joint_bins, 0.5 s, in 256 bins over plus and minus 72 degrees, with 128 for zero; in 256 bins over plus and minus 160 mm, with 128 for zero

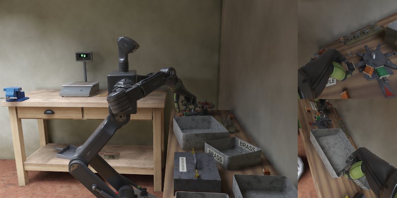R joints 91 95 -68 132 100 -72 10, 339 -310 214, -1 0 -100, 87 50 -1, 13, tips 15 27 124, 15 67 126, 7 43 74, -10 40 66, -21 39 60. L joints 75 60 -79 120 53 -64 69, 488 190 88, 2 -21 -98, -100 -1 -2, 9, tips 16 -30 124, 16 -63 125, 7 -45 62, -10 -43 56, -22 -42 51. Torso joints 372. Base. Camera 127 -1639 562, 3 98 -21, 100 -3 -2

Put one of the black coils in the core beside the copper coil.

128 128 128 128 128 128 128 35 128 128 128 128 128 128 128 128 128 128 128 128 128 128 128 127 126 128 127 127 129 127 0 128 128 128 128 128 128 128 128 128 128 128 128 128 128 128 128 128 128 128
